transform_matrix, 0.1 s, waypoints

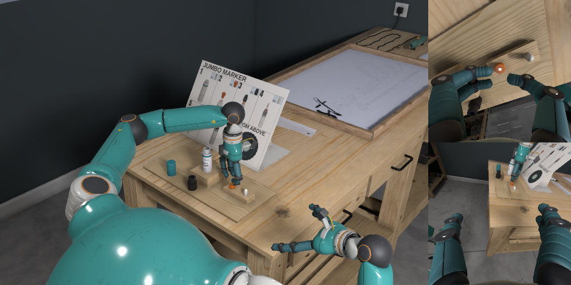R 404 -138 135, 27 89 -38, 95 -18 24, 126, tips 0 -75 146, 12 74 147, -12 74 147. L 570 181 58, -1 -1 -100, -56 -83 1, 22, tips 0 20 130, 12 -19 131, -12 -19 131. Camera -430 -521 914, 68 53 -51, 61 -79 0
right matrix: -0.148 0.953 0.265 0.404 0.426 -0.181 0.887 -0.138 0.893 0.244 -0.379 0.135; gripper: 0.126; thumb: 0.000 -0.075 0.146; index: 0.012 0.074 0.147; middle: -0.012 0.074 0.147
left matrix: 0.832 -0.555 -0.007 0.570 -0.555 -0.832 -0.007 0.181 -0.003 0.010 -1.000 0.058; gripper: 0.022; thumb: 0.000 0.020 0.130; index: 0.012 -0.019 0.131; middle: -0.012 -0.019 0.131

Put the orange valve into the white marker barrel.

right matrix: -0.149 0.953 0.265 0.404 0.426 -0.180 0.887 -0.138 0.893 0.245 -0.379 0.136
left matrix: 0.831 -0.556 -0.002 0.569 -0.556 -0.831 -0.015 0.178 0.007 0.014 -1.000 0.032; index: 0.012 -0.020 0.130; middle: -0.012 -0.020 0.130
